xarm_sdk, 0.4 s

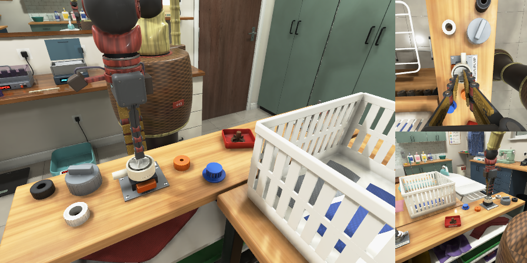R 468 -349 111, 0 0 -100, -95 30 0, 13. Camera 835 -527 391, -60 61 -52, 71 71 1
arm.set_servo_cartesian([468.4, -348.8, 110.8, -179.9, 0.1, -107.3])
arm.set_gripper_position(86)

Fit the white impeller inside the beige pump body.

arm.set_servo_cartesian([468.3, -347.2, 110.9, -179.9, 0.1, -107.2])
arm.set_gripper_position(2)
